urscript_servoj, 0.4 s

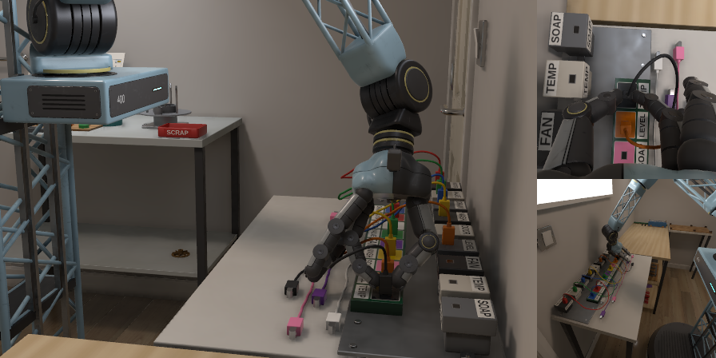R joints 40 55 29 104 97 -51 48, 674 -349 51, -1 -51 -86, -100 3 -1, 10, tips 0 -16 174, 30 100 175, 0 17 177, -30 106 171. Torso joints 597. Base. Camera 672 -1274 394, -17 96 -22, 98 18 0
servoj([0.7020, 0.9514, 0.4996, 1.8143, 1.6845, -0.8894, 0.8421])
rq_move(238)
set_thumb([0.000, -0.016, 0.174])
set_index([0.030, 0.100, 0.175])
set_middle([0.000, 0.017, 0.177])
set_ring([-0.030, 0.106, 0.171])
set_torso([0.597])
set_base([0.000, 0.000, 0.0000])

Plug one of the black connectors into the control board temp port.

servoj([0.7031, 0.9505, 0.4998, 1.8150, 1.6867, -0.8861, 0.8391])
rq_move(255)
set_thumb([0.000, 0.012, 0.159])
set_middle([0.000, -0.028, 0.149])
set_ring([-0.030, 0.108, 0.170])
set_base([0.000, 0.000, -0.0003])
